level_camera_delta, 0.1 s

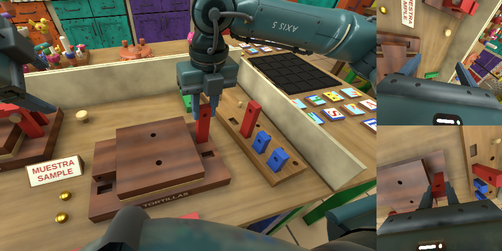R 36 274 313, 0 100 0, 96 0 28, 29. L -270 183 284, -5 86 52, -32 -50 80, 86. Base. Head -16 46. Camera 413, 0 71 70, 100 0 0

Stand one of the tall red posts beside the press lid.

R500507500500500500471 L500500500 B500500500
